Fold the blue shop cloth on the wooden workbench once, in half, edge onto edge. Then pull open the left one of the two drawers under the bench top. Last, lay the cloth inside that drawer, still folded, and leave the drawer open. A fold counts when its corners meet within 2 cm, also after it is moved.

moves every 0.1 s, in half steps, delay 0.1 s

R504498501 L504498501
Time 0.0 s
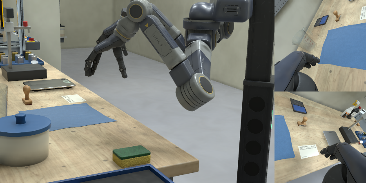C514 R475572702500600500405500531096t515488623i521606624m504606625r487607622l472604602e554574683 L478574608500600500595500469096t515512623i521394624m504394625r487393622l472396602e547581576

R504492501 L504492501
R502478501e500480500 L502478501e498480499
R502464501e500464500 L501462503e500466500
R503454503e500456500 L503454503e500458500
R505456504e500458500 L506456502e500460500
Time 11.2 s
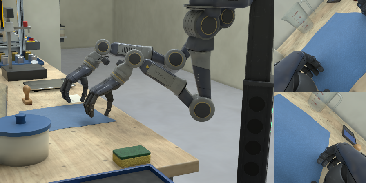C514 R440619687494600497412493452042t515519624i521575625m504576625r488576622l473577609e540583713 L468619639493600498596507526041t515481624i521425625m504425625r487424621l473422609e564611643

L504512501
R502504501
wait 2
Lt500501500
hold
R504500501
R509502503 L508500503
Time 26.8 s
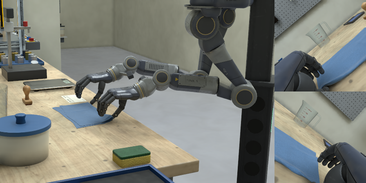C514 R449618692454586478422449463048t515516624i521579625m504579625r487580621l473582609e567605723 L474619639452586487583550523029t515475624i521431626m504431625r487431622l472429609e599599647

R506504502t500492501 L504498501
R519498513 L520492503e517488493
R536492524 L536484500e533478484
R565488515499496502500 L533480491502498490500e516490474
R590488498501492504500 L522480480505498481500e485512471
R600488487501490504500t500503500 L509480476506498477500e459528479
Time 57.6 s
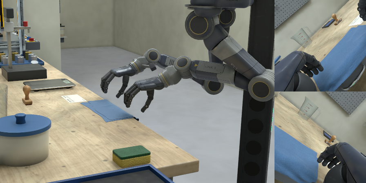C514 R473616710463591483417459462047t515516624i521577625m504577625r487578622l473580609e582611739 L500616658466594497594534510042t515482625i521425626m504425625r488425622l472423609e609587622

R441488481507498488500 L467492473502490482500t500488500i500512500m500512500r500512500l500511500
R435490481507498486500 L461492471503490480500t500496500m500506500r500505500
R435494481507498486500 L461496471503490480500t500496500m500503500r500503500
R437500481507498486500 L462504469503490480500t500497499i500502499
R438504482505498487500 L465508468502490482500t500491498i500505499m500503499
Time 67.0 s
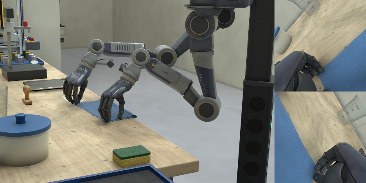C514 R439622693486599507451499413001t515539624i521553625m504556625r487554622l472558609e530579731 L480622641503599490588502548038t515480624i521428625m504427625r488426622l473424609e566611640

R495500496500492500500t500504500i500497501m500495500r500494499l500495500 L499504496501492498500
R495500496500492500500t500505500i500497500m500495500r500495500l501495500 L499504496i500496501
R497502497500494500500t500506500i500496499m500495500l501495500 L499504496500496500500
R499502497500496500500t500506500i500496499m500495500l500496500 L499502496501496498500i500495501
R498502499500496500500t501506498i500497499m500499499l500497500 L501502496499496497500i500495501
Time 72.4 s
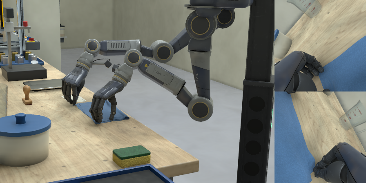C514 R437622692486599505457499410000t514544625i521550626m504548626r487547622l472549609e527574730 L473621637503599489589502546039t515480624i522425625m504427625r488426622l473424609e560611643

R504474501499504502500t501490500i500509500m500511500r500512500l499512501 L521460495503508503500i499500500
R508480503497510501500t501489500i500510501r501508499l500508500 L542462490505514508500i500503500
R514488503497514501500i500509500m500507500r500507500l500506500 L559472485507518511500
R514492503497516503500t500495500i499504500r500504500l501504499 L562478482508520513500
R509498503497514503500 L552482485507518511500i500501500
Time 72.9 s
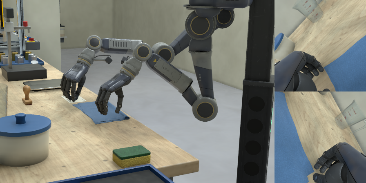C514 R438617692485599505450497413011t515534625i522560626m504559626r488559621l472561609e531579730 L481613635496600494593506536039t515480624i521426625m504427625r488426622l473424609e573610641

R506500502497510501500 L538486490504514508500
R503500503500506500500 L518494496
L507498498502502501500
hold
hold
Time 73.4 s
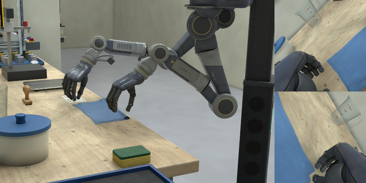C514 R439617693485599505444496417012t515533625i521561626m504560625r487561622l473563609e532581730 L488611633491600497596509528038t515480624i521426625m504427625r488426622l473424609e580608641

hold
hold
R504504501t500496500i500504500m500504500r500504500l500504500
R505508504 L501500503
R505512504499500502500
R505512504i500501500
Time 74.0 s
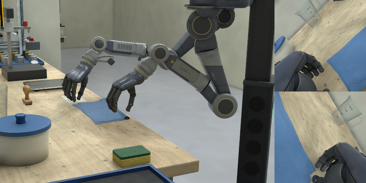C514 R439618693485599505444496417019t515530625i521564626m504563625r487564622l473567609e533582731 L488611633491600497596509528038t515480624i521426625m504427625r488426622l473424609e580608641

R506512502
R504508501
R502506501
R502504501
hold
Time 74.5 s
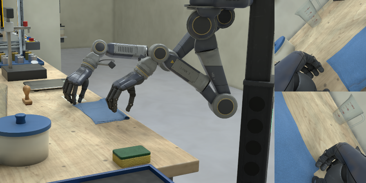C514 R439621693484599505444495417020t515529624i521565626m504564625r487565622l472567609e534583731 L488611633491600497596509528038t515480624i521426625m504427625r488426622l473424609e580608641

hold
R502502501
hold
R504504501
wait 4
Rt501500500
hold
hold
R500504500498498499500t501505500i500494500m500495500r500495500l500495500
R497504497498492499500
R495506496500488500500t500505500i500494500m500495500r500495500
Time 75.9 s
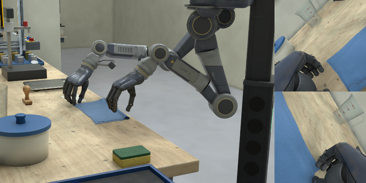C514 R439621693484599504446495416016t515531624i521562626m504562626r487563622l472565609e533582731 L488611633491600497596509528038t515480624i521426625m504427625r488426622l473424609e580608641

R495506496500486500500t500505500i500495500m500495500r500495500l500495500
R495504496500488500500t500504500
R495504496500490500500t501504499i500496499m500498499r500493500l500492500
R497504497500490500500t502512496i500492497m500496498r500492500l500492500
R498504499500492500500t502517494i499490497m500495498
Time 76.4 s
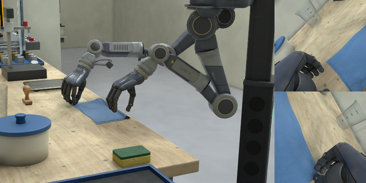C514 R437622691484599503455495411003t515537624i521554625m504556625r487555622l472556609e529576730 L488611633491600497596509528038t515480624i521426625m504427625r488426622l473424609e580608641

R498504499497494501500t501513496i499493498
R500504500499496502500t501507497
R502504501500496500500t502505498i500496498r500499500l500499500
Rt502502499i500498499m500500501
Rt502500501i500499500m500501501
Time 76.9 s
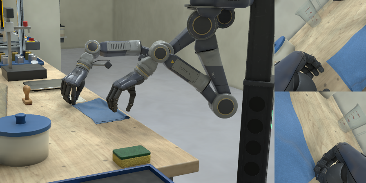C514 R436622691484599501459494409000t514543622i521551624m504552624r487549622l472551609e527574730 L488611633491600497596509528038t515480624i521426625m504427625r488426622l473424609e580608641

Rt501499501
Rt501499501i500500501m500501500
Rr500499500l500499500
Rt501499500
hold
Rt501499501
R502490501i500501500
R504474501
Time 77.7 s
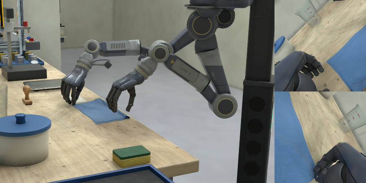C514 R436622691484599501459495409000t514540624i521551625m504553625r487548622l472550609e527574730 L488611633491600497596509528038t515480624i521426625m504427625r488426622l473424609e580608641

R506464502500506500500r500499500l501499500
R515464505496514499500t501498500i500505501m500503501r501506500l500508500
R521470506494522498500i500504500l501506500
R515484505497516497500r500506500l500507500
R508496503499506497500r500505500l500504500
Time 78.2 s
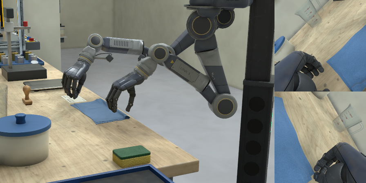C514 R439614691485599501449493414003t515538624i521555626m504556625r488553622l473556609e531579731 L488611633491600497596509528038t515480624i521426625m504427625r488426622l473424609e580608641

hold
Rr500502500l500501500
R506498502500502500500t500494500i500506500m500506500r500506500l500506500
R516496504497508501500t500486500i500515500m500513499r500512500l500511500
R528494504493514502500t500478500i500521500m500517500r500516500l500517501
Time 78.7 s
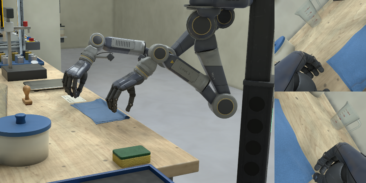C514 R440614692486599501447493415009t515535624i521558625m504559625r488559622l472561609e532581731 L488611633491600497596509528038t515480624i521426625m504427625r488426622l473424609e580608641

R542494507489522502500i500518500m500514500r500519500
R550492508487528502500m500512500r500511500l501512500
R555492507487532502500r500507500l500508499
R553492506485532501500
R553494506485530501500
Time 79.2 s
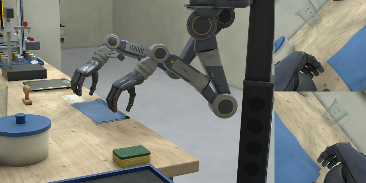C514 R451612693483598493429483432049t515515624i521579625m504578625r488579622l472581609e548596731 L488611633491600497596509528038t515480624i521426625m504427625r488426622l473424609e580608641

R558494504486528503500
R573496503487520512500
R587500500487510519500
R597504497487504523500
R601506492487502525500
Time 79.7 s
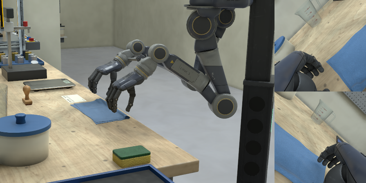C514 R473611693469593483421464450050t515514624i521579625m504579625r488579622l472582609e574609736 L488611633491600497596509528038t515480624i521426625m504427625r488426622l473424609e580608641

R603510492486502527500
R600518489486502527500
R595532485486500527500
R588546481484500526500
R578560479483500524500
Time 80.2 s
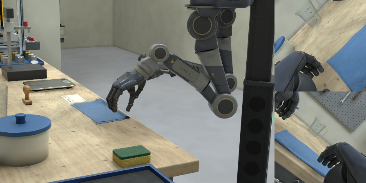C514 R498618690446579471432439458050t515514624i521579625m504579625r488579622l472582609e610608751 L488611633491600497596509528038t515480624i521426625m504427625r488426622l473424609e580608641

R564570476483500524500
R545576480482500526500
R530576483482502527500
R513570488483504530500
R500564489483504530500
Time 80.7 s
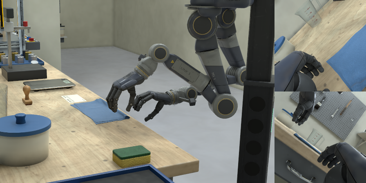C514 R508635685431561461447421469050t515514624i521579625m504579625r488579622l472582609e616605757 L488611633491600497596509528038t515480624i521426625m504427625r488426622l473424609e580608641

R491560490483506530500
R483558489485506531500
R473552486486506527500
R460544481488504521500
R440530472
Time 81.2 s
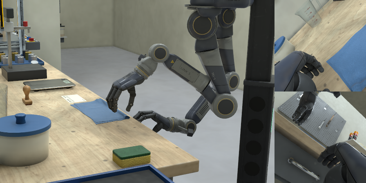C514 R503650681416534457470406485050t515514624i521579625m504579625r488579622l472582609e595611746 L488611633491600497596509528038t515480624i521426625m504427625r488426622l473424609e580608641

R427518465
R431510467500500500500
R444504471
R459500479
R473500486
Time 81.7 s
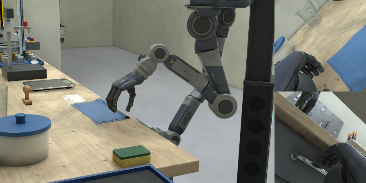C514 R485653672415530457473405487050t515514624i521579625m504579625r488579622l472582609e574609733 L488611633491600497596509528038t515480624i521426625m504427625r488426622l473424609e580608641

R489500494
hold
hold
hold
Rt500506500i500495500m500495500r500495500l500494500
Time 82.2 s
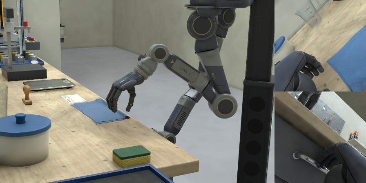C514 R483653671415531457473405487050t515514624i521579625m504579625r488579622l472582609e573608731 L488611633491600497596509528038t515480624i521426625m504427625r488426622l473424609e580608641

hold
Ri500495500r500495500l500494500
Rt500504500i500495500m500496500r500495500l500494500
Rt500504500i500495500m500496500r500495500l500494500
Ri500495500m500496500r500495500l501495500
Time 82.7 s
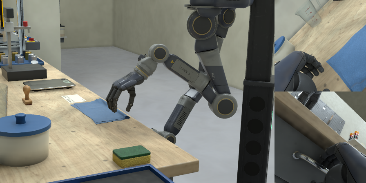C514 R483653671415531457472405487035t515522624i521571625m504572625r488572622l472573609e573608731 L488611633491600497596509528038t515480624i521426625m504427625r488426622l473424609e580608641

Rt500504500i500495500m500496500r500495500l501495500
Rt500504500i500495500m500496500r500495500l500495500
Rt500504500i500495500m500496500r500494500l500495500
Rt500504500i500495500m500496500r500494500l500495500
Rt500505500i500495500m500496500r500494500l500495500
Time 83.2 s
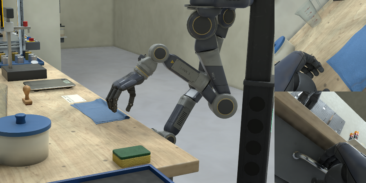C514 R483653671415531457472405487023t515527624i521564625m504566625r488563622l472565609e573608731 L488611633491600497596509528038t515480624i521426625m504427625r488426622l473424609e580608641

Rt500505500i500495500m500496500r500494500l500495500
Rt500505500i500495500m500496500r500494500l500501500
Rt500505500i500495500m500496500r500494500
Rt500505500i500495500m500496500r500499499
Rt500505500i500495500m500496500
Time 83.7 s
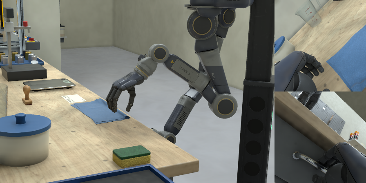C514 R483653671415531457473405486009t515534624i521557626m504560625r487557623l472565609e572608731 L488611633491600497596509528038t515480624i521426625m504427625r488426622l473424609e580608641

Rt500505500i500499500m500495500r500500499
Rt500505500i500500499m500495500
Rt500505500m500495500
Rt500505500m500495500
Rt500502499i500497499m501500500
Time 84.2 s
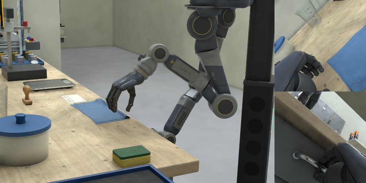C514 R483653671415531457472405486000t516541625i521557625m504553625r487558622l472565609e573608731 L488611633491600497596509528038t515480624i521426625m504427625r488426622l473424609e580608641

Rt501511496i500492498m500499499r500498499l500499500
Rt502522489i499486495m500496497r501496498l500498500
Rt504532481i499480491m500492495r501495498
Rl500498500
Ri500480491l501497499
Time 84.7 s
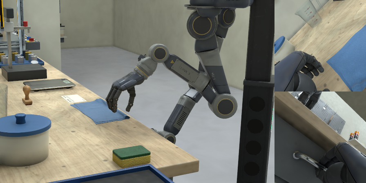C514 R483653671415531457472405486000t514548622i516556625m503551623r488557621l472565609e572608731 L488611633491600497596509528038t515480624i521426625m504427625r488426622l473424609e580608641

Ri503479491r500497499
Rl500497499
R503498503500500500500i498480491l500498500
R506498502t504527484m501495498r500497499
Rt503526484
